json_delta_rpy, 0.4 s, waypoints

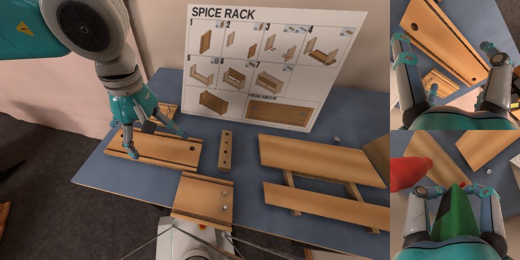R 242 -526 151, 0 -1 -100, 97 -22 0, 48, tips 0 -31 122, 30 0 122, 0 31 122, -31 0 123. L 352 91 79, 1 0 -100, -96 29 0, 114, tips 0 63 123, 95 0 109, 0 -64 123, -90 0 114. Base. Head -5 52. Camera 151 -7 332, 61 -5 -79, -9 -100 0

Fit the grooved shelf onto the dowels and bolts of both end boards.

{"right": {"position": {"x": 0.0, "y": -0.3, "z": -0.2}, "grip": 0.44, "thumb": {"thumb_x": 0.0, "thumb_y": -3.4, "thumb_z": 0.7}, "index": {"index_x": 4.2, "index_y": 0.0, "index_z": 0.3}, "middle": {"middle_x": 0.0, "middle_y": 4.4, "middle_z": 0.2}, "ring": {"ring_x": -4.4, "ring_y": 0.0, "ring_z": 0.2}}, "left": {"position": {"x": -0.6, "y": -1.0, "z": -16.8}, "rotation": {"roll": 0.0, "pitch": 0.0, "yaw": -0.2}, "grip": 0.90, "thumb": {"thumb_x": 0.0, "thumb_y": 0.1, "thumb_z": 0.0}, "index": {"index_x": 1.2, "index_y": 0.0, "index_z": -1.2}, "middle": {"middle_x": 0.0, "middle_y": 0.4, "middle_z": 0.3}, "ring": {"ring_x": -4.5, "ring_y": 0.0, "ring_z": -4.0}}, "head": {"pan": -0.1, "tilt": 0.1}}
